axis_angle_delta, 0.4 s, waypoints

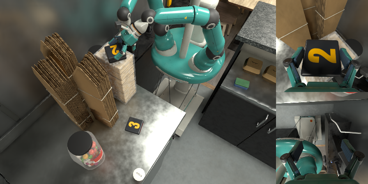R 340 -279 191, 0 0 -100, 0 -100 0, 96. L 558 -180 384, 66 -46 -59, -57 -82 0, 89. Camera 1017 329 1049, -42 -34 -84, -58 81 -3

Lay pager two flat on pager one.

right position: 0.0 0.0 0.0
left position: 0.1 0.0 -0.3; rotation: 0.46 -0.86 0.22 0.1; gripper: 7.9
